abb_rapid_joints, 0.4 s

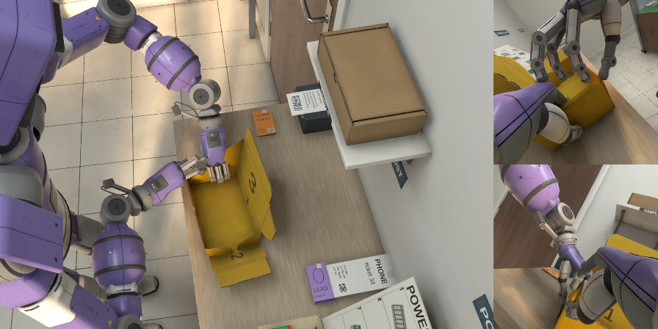R joints 38 28 -88 122 -46 -64 85, 324 93 81, 50 38 -78, 74 28 61, 46, tips 16 29 122, 21 63 123, 6 116 119, -13 83 122. L joints 75 52 -93 96 -67 39 112, 396 118 23, 0 -13 -99, -5 99 -13, 5, tips 15 -47 122, 21 -67 125, 4 -67 124, -13 -66 121. Torso joints 511. Base. Camera 392 -522 1214, 7 47 -88, 98 -18 -2
T_ROB_R: MoveAbsJ [37.7,27.6,-88.0,122.3,-46.1,-64.0,85.1], vmax, fine, tool0;
T_ROB_R: g_MoveTo 45.7;
T_ROB_R: Set_thumb [15.9,28.9,122.1];
T_ROB_R: Set_index [20.7,63.0,123.4];
T_ROB_R: Set_middle [5.7,116.4,119.4];
T_ROB_R: Set_ring [-13.0,82.8,121.8];
T_ROB_L: MoveAbsJ [74.6,52.4,-92.8,95.6,-66.6,38.8,112.1], vmax, fine, tool0;
T_ROB_L: g_MoveTo 5.0;
T_ROB_L: Set_thumb [15.1,-47.4,122.4];
T_ROB_L: Set_index [20.6,-67.4,125.0];
T_ROB_L: Set_middle [4.3,-67.4,124.2];
T_ROB_L: Set_ring [-12.6,-66.3,121.1];
Set_torso [510.9];
Set_base [0.0,0.0,0.0];

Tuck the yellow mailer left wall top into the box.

T_ROB_R: MoveAbsJ [38.3,27.3,-87.6,121.8,-42.5,-64.4,84.0], vmax, fine, tool0;
T_ROB_R: g_MoveTo 54.1;
T_ROB_R: Set_thumb [14.9,18.9,124.1];
T_ROB_R: Set_index [20.7,72.0,125.4];
T_ROB_R: Set_middle [3.6,105.0,125.1];
T_ROB_R: Set_ring [-13.0,72.3,121.7];
T_ROB_L: MoveAbsJ [75.4,53.0,-93.3,97.5,-68.3,37.9,113.5], vmax, fine, tool0;
T_ROB_L: g_MoveTo 0.5;
T_ROB_L: Set_thumb [16.0,-49.2,121.4];
T_ROB_L: Set_index [20.6,-63.1,123.8];
T_ROB_L: Set_middle [3.3,-67.2,124.2];
T_ROB_L: Set_ring [-11.7,-64.3,121.0];
Set_base [-0.1,0.0,0.0];
